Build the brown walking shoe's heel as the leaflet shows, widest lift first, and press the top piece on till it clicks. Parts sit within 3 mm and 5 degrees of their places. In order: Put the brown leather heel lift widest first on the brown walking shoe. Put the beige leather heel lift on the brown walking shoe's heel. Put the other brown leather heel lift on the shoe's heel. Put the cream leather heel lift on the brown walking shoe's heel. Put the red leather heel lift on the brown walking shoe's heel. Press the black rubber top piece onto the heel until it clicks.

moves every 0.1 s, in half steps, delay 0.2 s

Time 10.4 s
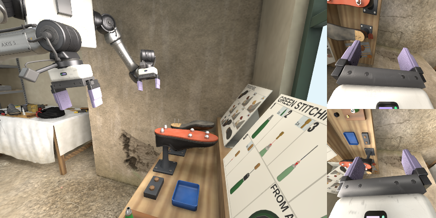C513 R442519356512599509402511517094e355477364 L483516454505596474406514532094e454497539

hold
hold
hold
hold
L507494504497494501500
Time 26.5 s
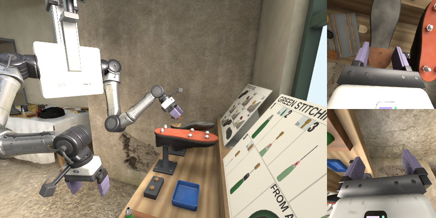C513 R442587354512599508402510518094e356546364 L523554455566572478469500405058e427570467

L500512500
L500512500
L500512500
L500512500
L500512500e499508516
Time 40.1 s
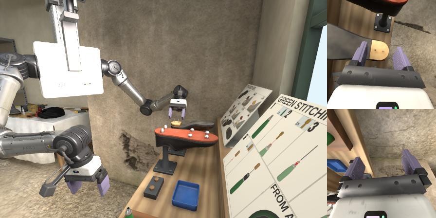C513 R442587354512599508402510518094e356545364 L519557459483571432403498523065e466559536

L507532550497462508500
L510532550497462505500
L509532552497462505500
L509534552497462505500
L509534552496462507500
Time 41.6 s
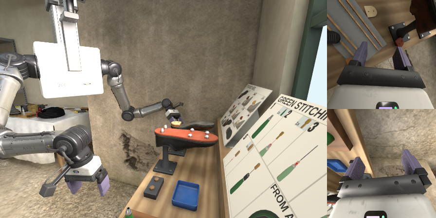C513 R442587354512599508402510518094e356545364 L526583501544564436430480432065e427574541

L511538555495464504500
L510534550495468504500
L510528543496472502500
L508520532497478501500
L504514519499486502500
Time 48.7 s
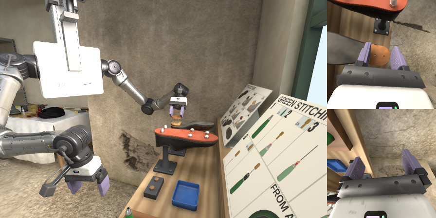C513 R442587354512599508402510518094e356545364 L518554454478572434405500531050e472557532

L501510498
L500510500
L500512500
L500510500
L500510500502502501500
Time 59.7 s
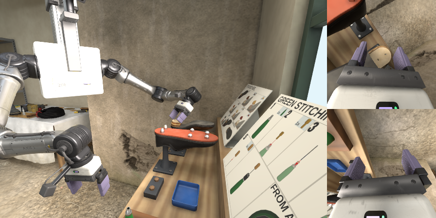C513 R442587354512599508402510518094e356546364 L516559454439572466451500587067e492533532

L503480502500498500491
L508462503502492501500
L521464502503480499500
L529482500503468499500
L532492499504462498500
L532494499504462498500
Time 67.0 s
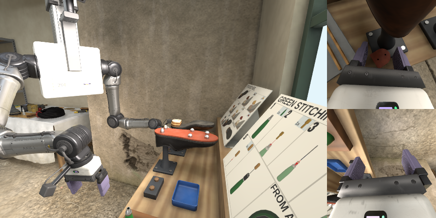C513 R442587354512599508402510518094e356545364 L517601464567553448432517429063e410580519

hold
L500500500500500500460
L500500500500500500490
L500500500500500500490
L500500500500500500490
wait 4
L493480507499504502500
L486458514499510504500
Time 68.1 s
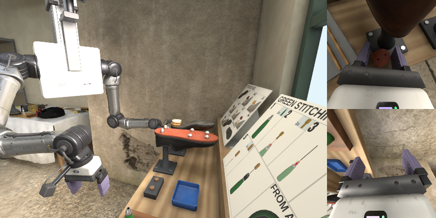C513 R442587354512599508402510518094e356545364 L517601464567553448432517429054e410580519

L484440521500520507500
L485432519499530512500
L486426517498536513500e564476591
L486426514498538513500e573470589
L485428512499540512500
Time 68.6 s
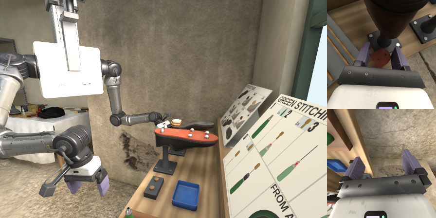C513 R442587354512599508402510518094e356545364 L513588468555556438421512440054e418577534

L486430510501540510500
L493434507502540508500
L498438503503540509500
L504442498503538507500
L508444496504538505500
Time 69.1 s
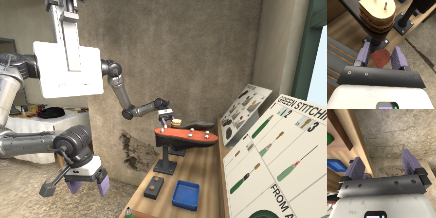C513 R442587354512599508402510518094e356545364 L510571470525561425404504471054e437568550

L509448494502540504500
L510452492503540502500
L512458489504538501500
L513462484504538501500
L513468484502538501500
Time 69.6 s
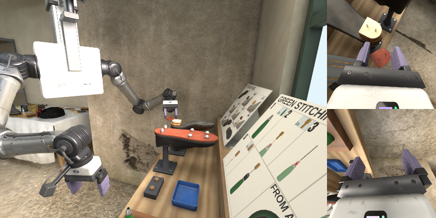C513 R442587354512599508402510518094e356545364 L512556469494564423400501509054e457558552

L511472483499538502500
L509478482499538502500
L508484481498540503500
L509490479498540503500
L507496478495538504500
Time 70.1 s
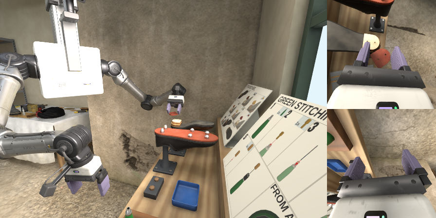C513 R442587354512599508402510518094e356545364 L515550465470564429408500539054e472550546

L504500476494536506500e540478462
L502506475494536506500e541472467
L504510476494538506500e543468468
L506510477491536506500e539470466
L504508479493532507500e535472466
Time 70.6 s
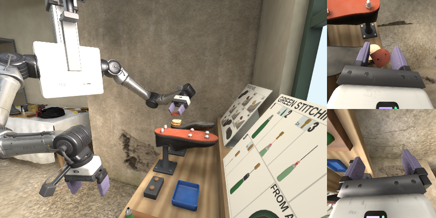C513 R442587354512599508402510518094e356546364 L516550459445559441427499568054e483543537

L502506482495528504500e528474468
L501504488496520502500e520480477
R500500500 L500502493497512501500e513486487
L499502497499506502500
hold
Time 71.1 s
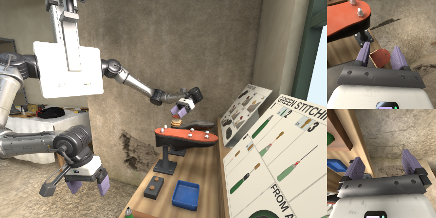C513 R442587354512599508402510518094e356545364 L517551454429553454445500584054e490537530

hold
hold
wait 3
L500504500
L500508500501500498500e503492507
L500510500e506488509
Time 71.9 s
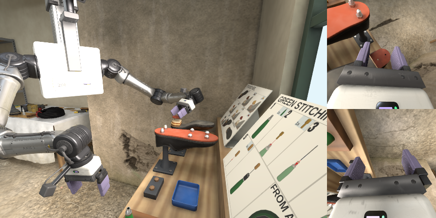C513 R442587354512599508402510518094e356545364 L517552454428553455447500585054e490537530

L500510500e506488509
L500510500e501494506
L500510500
L500512500
L500512500
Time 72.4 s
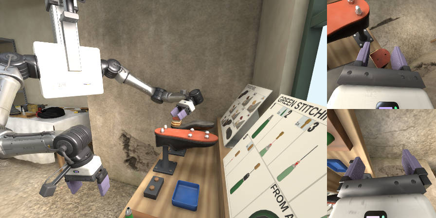C513 R442587354512599508402510518094e356545364 L517554454429554455447500585054e491535531

L500508500
hold
L500502500500500500510
hold
hold
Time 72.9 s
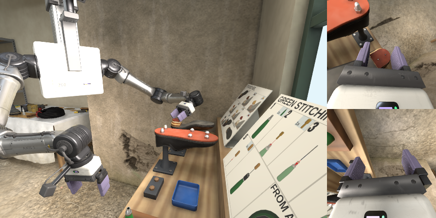C513 R442587354512599508402510518094e356545364 L517556454428554455447500585054e491536531

hold
hold
hold
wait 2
L503478499500498500503
L506458499500492500500
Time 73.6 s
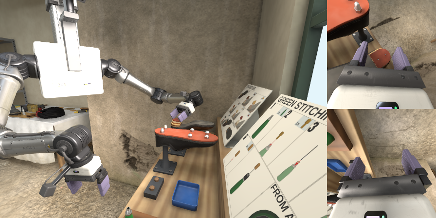C513 R442587354512599508402510518094e356545364 L517556454428554455447500585064e491536531

L519462496503480499500
L528480494506470499500
L532492492507466497500
L531494489507464497500
L533494491506462499500
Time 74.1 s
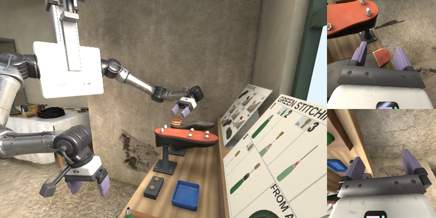C513 R442587354512599508402510518094e356545364 L522550453438556445432498573067e491533534

L534494492506462499500
L533494493506464499500
L534494492505464496500
L533494493507464497500
L533494493507462497500
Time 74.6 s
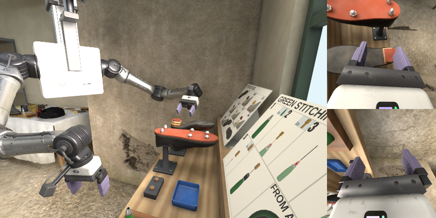C513 R442587354512599508402510518094e356545364 L530548451460560431412496547067e490532539

L533494493506462499500
L533494493506464499500
L533494493507464497500
L535494494507464497500
L534494496507464497500
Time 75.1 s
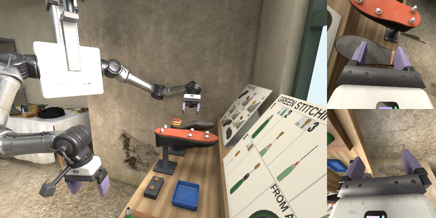C513 R442587354512599508402510518094e356545364 L539547449485565425401496516067e490530542

L534494496506464499500
L533494498504462498500
L532496499505462496500
L530500506507464497500
L527504513506464499500
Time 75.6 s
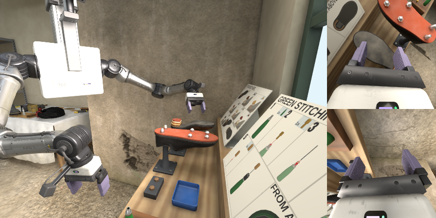C513 R442587354512599508402510518094e356545364 L548545448511569428402497483067e491527543

L522510522504464501500
L515514527506464499500e476548496
L513520538506464499500e447614460
L508532549504462501500e427640439
L504540563503460502500e421620445
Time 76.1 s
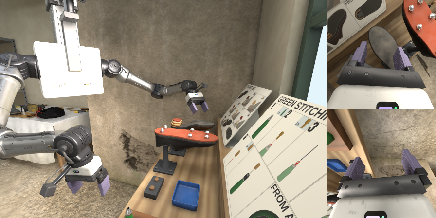C513 R442587354512599509402510518094e356546364 L553547454533571438412500453067e486536542

L502544573502462501500e422598455
L499550584502462501500e422580465
L497556587501462503500e425568472
L497560587498462503500e427560473
L501560585495464504500e430556458
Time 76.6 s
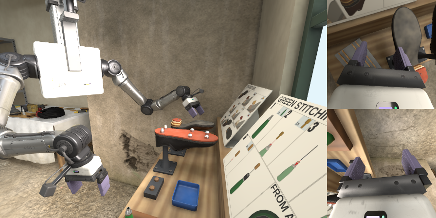C513 R442587354512599508402510518094e356545364 L554559473550573453433499426067e467561532

L503564586492464504500e432552436
L505566583491464503500e441544419
L508570582488466504500e452534413
L509572583486466503500e468520411
L512574583485466504500e484508412
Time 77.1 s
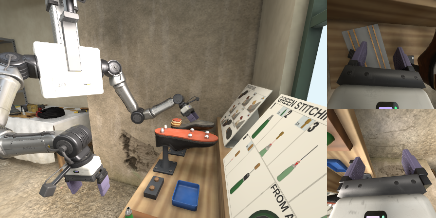C513 R442587354512599508402510518094e356545364 L555575495561571465460490409067e451573516

L513572578485468504500e500498418
L510566567485472504500e513492430
L508556556486476503500e514490457
L505540539492484502500
L504526527494490501500
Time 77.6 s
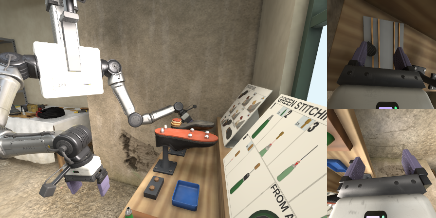C513 R442587354512599508402510518094e356546364 L558592514567569473485476404067e451572499

hold
L501504503
L501500498
hold
hold
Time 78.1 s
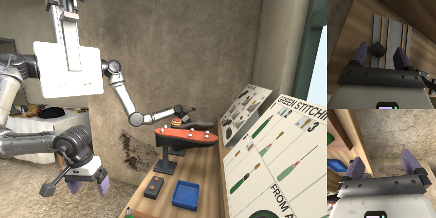C513 R442587354512599508402510518094e356545364 L558595517568569474490474404067e452572499

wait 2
L506514499498498499500
L512528501
L513534502496498499500
L512530501
L507522500497500501500
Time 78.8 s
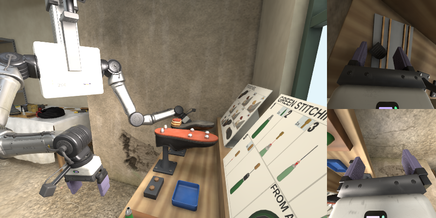C513 R442587354512599508402510518094e356545364 L560599517568568474490473404067e453572499

L503514499
hold
hold
hold
L500500500500500500460
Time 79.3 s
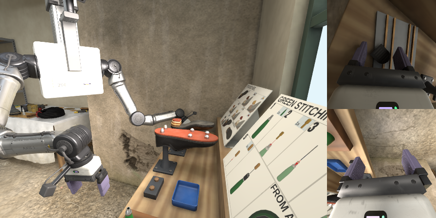C513 R442587354512599508402510518094e356545364 L561603517568568473491471405067e454571500

L500502500500500500460
L500502500500500500460
L500500500500500500460
L500500500500500500460
L500500500500500500490
L500500500500500500490
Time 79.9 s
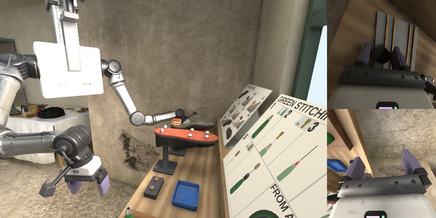C513 R442587354512599508402510518094e356545364 L561603517568568473491471405050e454571500

L500500500500500500490
L500500500500500500490
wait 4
L497480493501502498500
L491458484501508498500
L478442464504518498500
L467438444507528497500
L460436434508534496500
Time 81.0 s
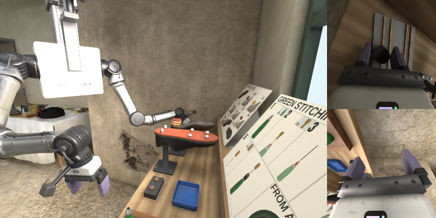C513 R442587354512599508402510518094e356545364 L560598515568567471487472405050e452572498

L458434433508536496500e480510501
L458434433508538496500
L460434434508538496500
L459434432508536496500
L459436432509536497500
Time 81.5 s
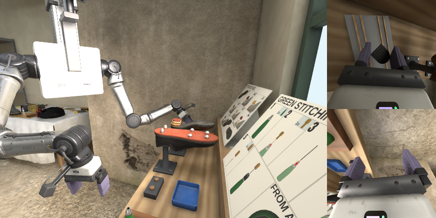C513 R442587354512599508402510518094e356546364 L549581499559568457458480411050e447574497

L458438433509538497500
L458438433508538496500
L458438433507536497500e510494499
L457442431507536497500e514494497
L457446431506536494500
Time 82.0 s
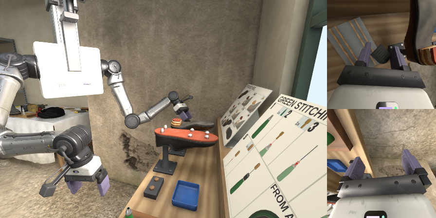C513 R442587354512599508402510518094e356545364 L539564482546570445432489428050e448573496

L457452431506536494500
L457460428506536494500
L457470428506536494500
L461482436504532493500e501498491
L468490447502526494500e500500507
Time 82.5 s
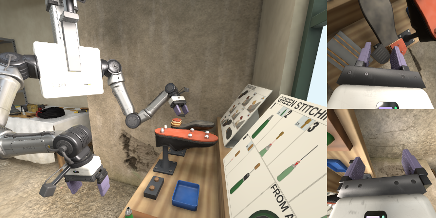C513 R442587354512599508402510518094e356545364 L527552464531572438412496452050e451572492

L479506467502516497500e497504522
L489516483501508498500e493506524
Le494506516
L500506500
hold
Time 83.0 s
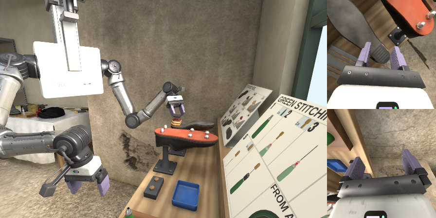C513 R442587354512599508402510518094e356545364 L521552454523572435406500467050e450572496

L500500500
hold
hold
hold
hold
